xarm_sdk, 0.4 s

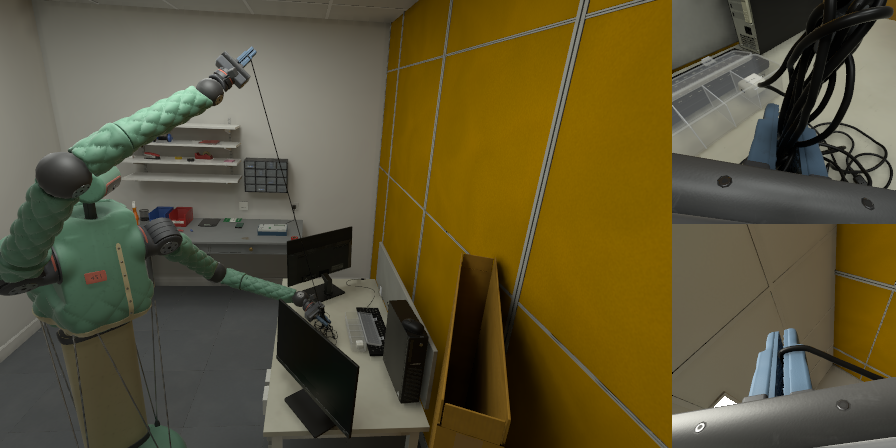R 443 468 1364, 13 74 66, 51 52 -69, 3. L 495 870 102, 95 4 -31, -6 -95 -30, 12. Camera 1577 -397 1236, -60 73 -33, 76 65 4
right.set_servo_cartesian([442.6, 467.9, 1364.0, -46.2, -18.0, -26.4])
right.set_gripper_position(23)
left.set_servo_cartesian([495.0, 870.2, 101.9, -136.2, -64.6, -44.5])
left.set_gripper_position(92)

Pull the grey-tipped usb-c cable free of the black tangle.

right.set_servo_cartesian([443.3, 462.7, 1377.7, -46.0, -18.3, -26.7])
right.set_gripper_position(0)
left.set_servo_cartesian([494.6, 870.9, 97.6, -136.1, -65.1, -44.6])
left.set_gripper_position(2)
